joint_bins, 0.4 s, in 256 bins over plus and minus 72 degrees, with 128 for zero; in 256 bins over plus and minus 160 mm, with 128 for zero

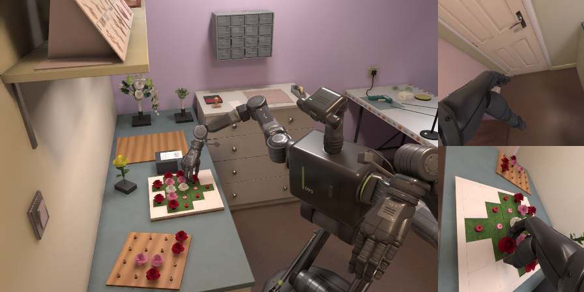R joints 84 126 -97 98 132 -48 -69, 216 -613 55, 0 -4 -100, 94 34 -2, 36, tips 14 20 124, 24 69 125, 6 71 126, -10 40 63, -22 40 57. L joints 115 57 -48 99 81 -115 36, 452 333 419, 0 0 -100, -100 0 0, 96, tips 15 12 123, 21 -106 124, 4 -106 125, -13 -107 122, -28 -104 102. Torso joints 179. Base. Camera 1027 518 973, -58 -66 -48, -75 67 -3

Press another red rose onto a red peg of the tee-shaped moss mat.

126 130 134 130 127 125 131 52 128 128 128 128 128 128 128 128 128 128 128 127 128 128 128 128 129 128 128 128 128 128 255 128 128 128 128 128 128 128 128 128 128 128 128 128 128 128 128 128 128 128
